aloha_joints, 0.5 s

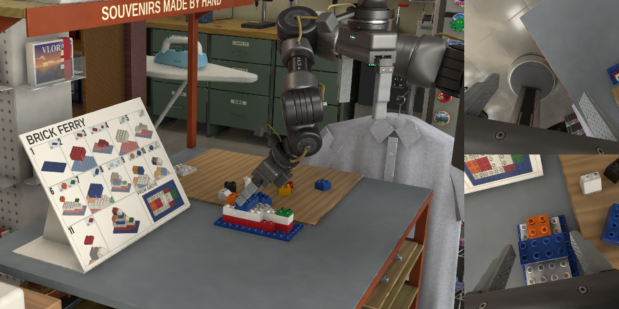R joints 105 45 -134 126 -79 -42 38, 482 -442 75, 44 -43 -79, -69 -73 0, 75. L joints 155 -7 -136 95 -25 61 -159, 457 6 398, 0 0 -100, 0 -100 0, 110. Torso joints 725. Base. Camera 992 965 639, -30 -91 -30, -95 31 3
[2.714, -0.121, -2.369, 1.651, -0.444, 1.057, -2.777, 1.00, 1.827, 0.785, -2.337, 2.202, -1.386, -0.739, 0.664, 0.68, 0.725, 0.000, 0.000, 0.000]

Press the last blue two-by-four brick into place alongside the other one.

[2.709, -0.122, -2.370, 1.651, -0.443, 1.052, -2.777, 1.00, 1.979, 1.074, -2.282, 2.238, -1.253, -0.600, 0.129, 0.76, 0.727, 0.000, 0.000, 0.000]
